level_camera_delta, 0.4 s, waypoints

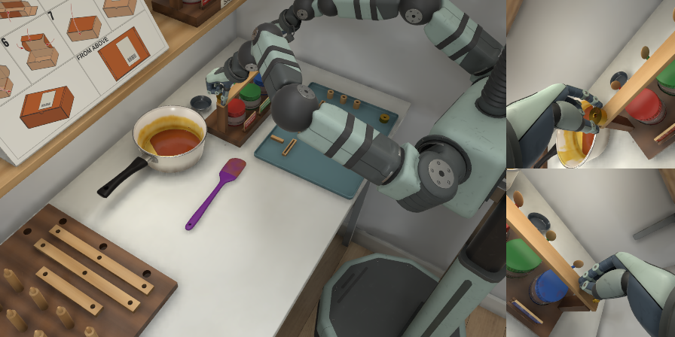R 72 824 1176, 0 100 1, -86 -1 52, 0, tips 13 37 104, 20 41 105, 6 40 104, -8 36 47. L -57 822 964, -1 100 -1, 86 0 -51, 6, tips -2 -26 105, 26 -51 106, 6 -37 59, -8 -35 52. Base. Camera 971, 3 76 65, 100 -3 0

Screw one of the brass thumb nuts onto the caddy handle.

R501507499499500499500t501512495i498494498m498495497r500499500 L499501501500500500512t511508500i490490499m500500500r500500500 B500500500
